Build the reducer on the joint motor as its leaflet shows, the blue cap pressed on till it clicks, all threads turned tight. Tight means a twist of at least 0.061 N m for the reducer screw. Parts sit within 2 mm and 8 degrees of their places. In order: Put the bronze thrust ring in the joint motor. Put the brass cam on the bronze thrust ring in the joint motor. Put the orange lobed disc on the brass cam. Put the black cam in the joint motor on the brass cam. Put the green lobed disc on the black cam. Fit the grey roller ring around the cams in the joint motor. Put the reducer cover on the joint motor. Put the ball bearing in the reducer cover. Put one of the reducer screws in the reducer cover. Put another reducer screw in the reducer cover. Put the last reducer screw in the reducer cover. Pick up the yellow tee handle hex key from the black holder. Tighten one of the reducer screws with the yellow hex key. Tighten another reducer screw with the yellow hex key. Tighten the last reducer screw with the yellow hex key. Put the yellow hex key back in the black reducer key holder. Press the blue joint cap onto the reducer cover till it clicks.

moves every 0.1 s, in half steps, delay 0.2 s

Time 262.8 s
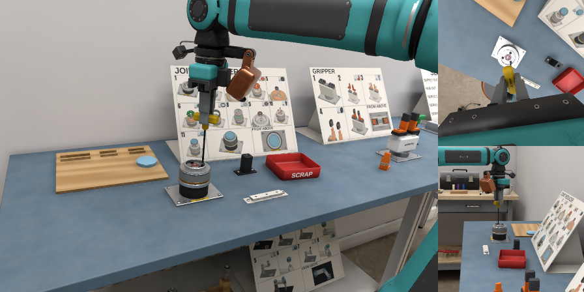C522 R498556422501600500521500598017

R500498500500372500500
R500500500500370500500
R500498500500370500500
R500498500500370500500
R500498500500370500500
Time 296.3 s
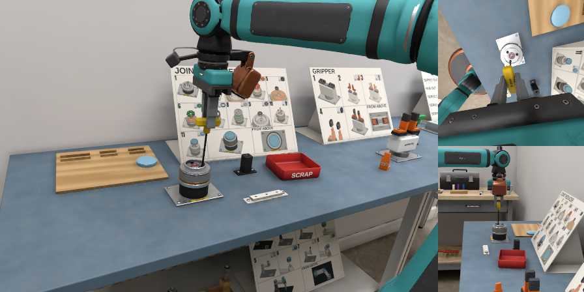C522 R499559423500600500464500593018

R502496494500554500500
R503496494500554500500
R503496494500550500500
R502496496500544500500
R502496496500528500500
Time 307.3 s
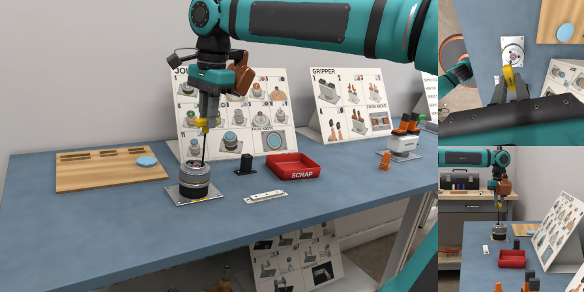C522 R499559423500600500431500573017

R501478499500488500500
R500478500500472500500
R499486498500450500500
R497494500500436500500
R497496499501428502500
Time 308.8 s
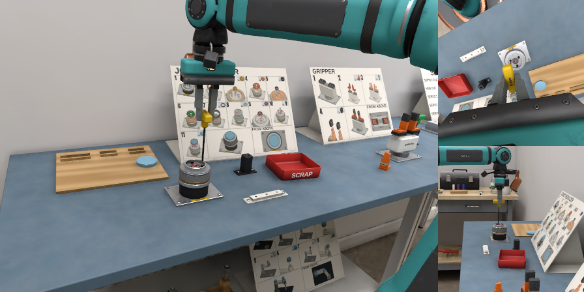C522 R497555423500600500411500455017

R498496496499428502500
R500496497500430500500
R507490504500448500500
R517484515500468500500
R531486532500474500500
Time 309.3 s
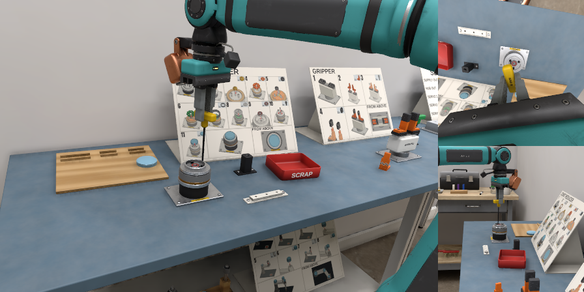C522 R497555423500600500441500419017

R543492544500468500500
R548498548501462502500
R547502548501458502500
R544504546503456501500
R542506544502456499500
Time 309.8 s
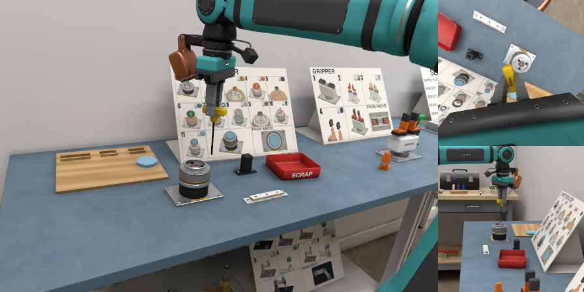C522 R504554431499600500463499407017

R541506542502456499500
R540506540500456500500
R541506540500456502500
R540508541500456502500
R541508541500458502500
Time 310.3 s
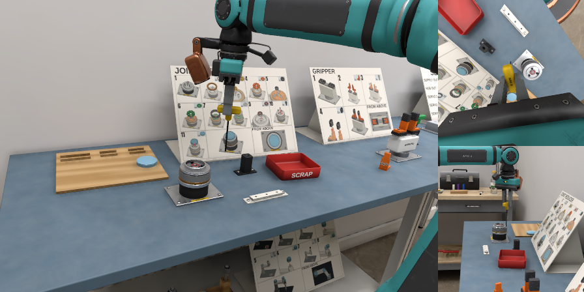C522 R513555441498600500498500400017

R540508542500458500500
R542510543500456500500
R543512544500456500500
R544518546502458500500
R543520543502464501500
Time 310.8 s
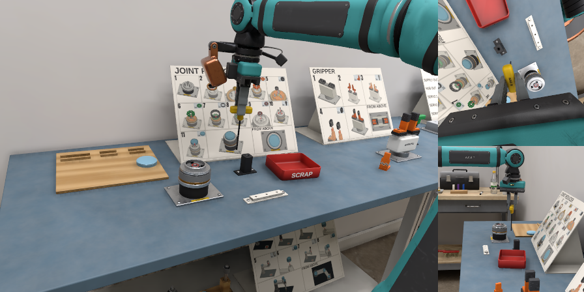C522 R520557449497600499527500404017

R534522534500474500500
R523520521500486500500
R513514511500494500500
hold
hold
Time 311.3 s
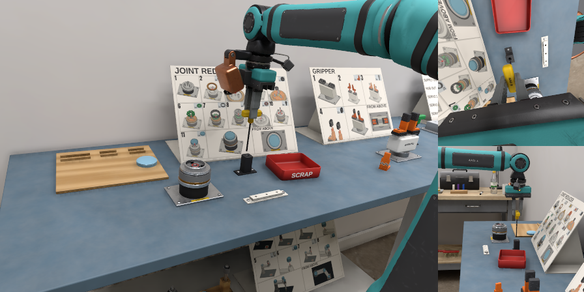C522 R528562457497600498546500411017

hold
R501508498
R501516498
R501526498
R501530498
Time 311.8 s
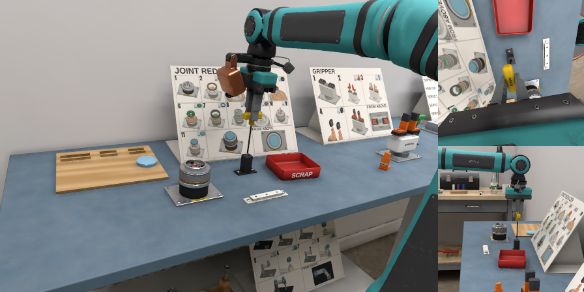C522 R528564457497600498547500412017

R501538498
R501544498
R501544498
R501536498
R501528498
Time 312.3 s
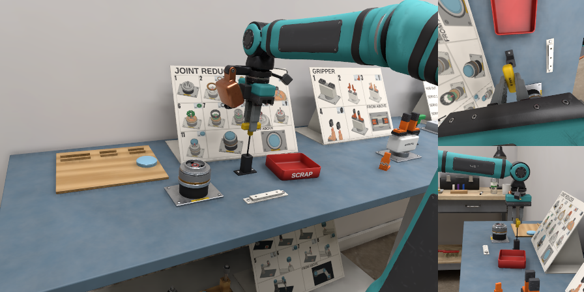C522 R528573457497600498547500412017

R501520498
hold
hold
hold
hold
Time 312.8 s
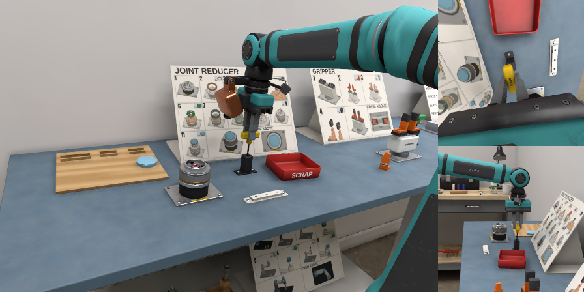C522 R528577458497600498547500412017

R501498498500500500519
hold
hold
hold
R501494498
R501486498
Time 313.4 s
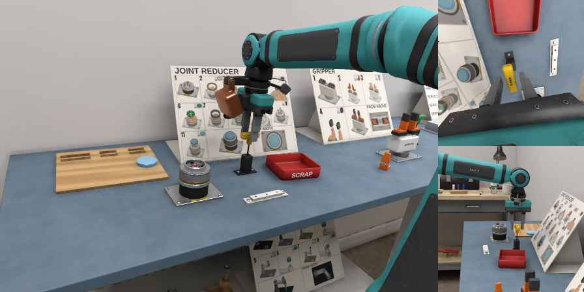C522 R528577457497600498547500412036

R501474498
R501462498
R484454496499504502500
R454452494496514507500
R425462493495524513535
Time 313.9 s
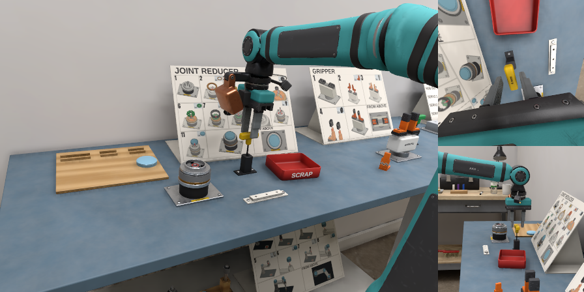C522 R528573457497600498547500412036

R411474491494534517500
R409484492493538521500
R411488491493540523500
R416492494495540523500
R419494494496540524500
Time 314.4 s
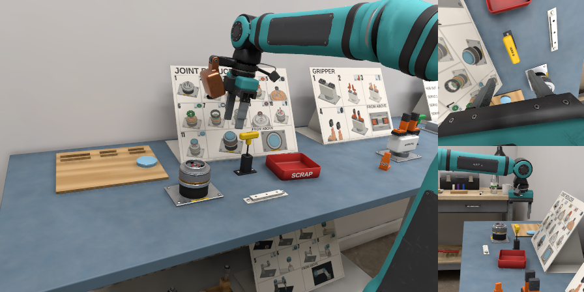C522 R512567456487599496528500404071

R422496495497542524500
R424496496499542526500
R426496497500542526500
R428494497504540526500
R428494498505540524500
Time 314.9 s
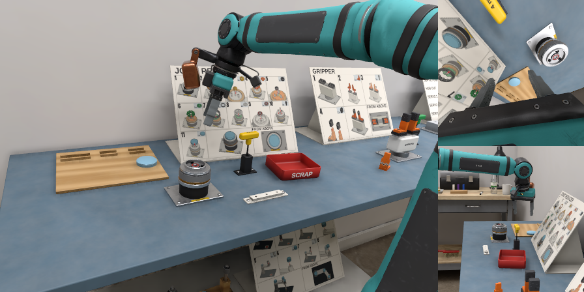C522 R495566456470595500498500400071

R429492498507540523500
R429494500506542523500
R430494500507542523500
R430496502509542522500
R430500502511540524500
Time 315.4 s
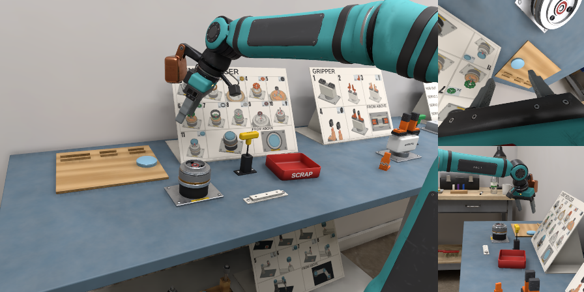C522 R480565456457589514469500405071

R431506502512540523500
R433516501515540521500
R438528501516542519500
R443540502515542519500
R455556504516540518500
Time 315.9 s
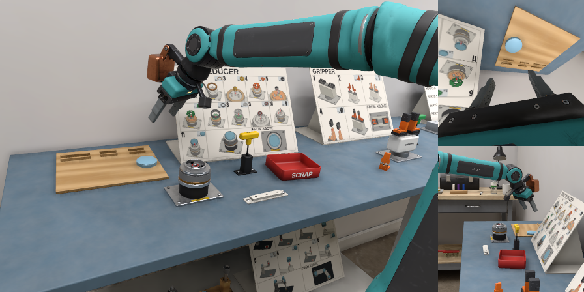C522 R463567456452579538439500421071

R469568504517540517500
R479576501517534514500
R489578501513524512500
R496572499508514509500
R501556498504508505500
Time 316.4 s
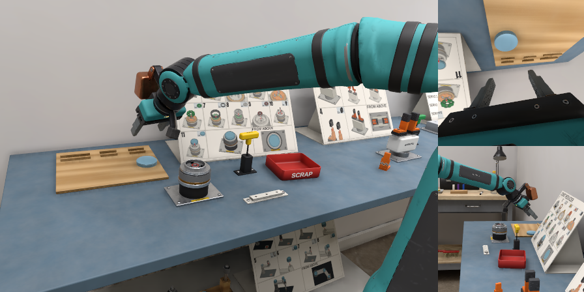C522 R457580457456569557421501439071

R502538497
R501518498
hold
hold
hold
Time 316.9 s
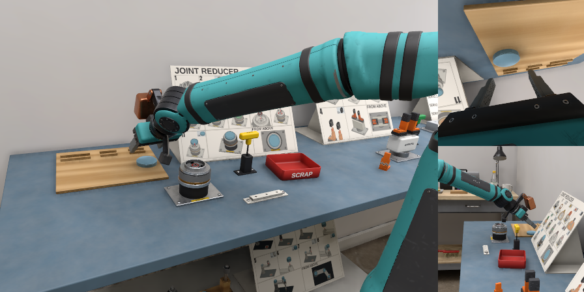C522 R456590457457567561418500442071

R503510500
R503522500
R503530500
R503530500
R501524498
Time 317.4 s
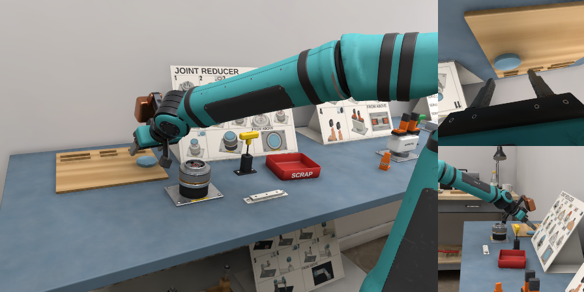C522 R456593458457567561418500443071

R501522498
R501518498
R503516500
hold
hold
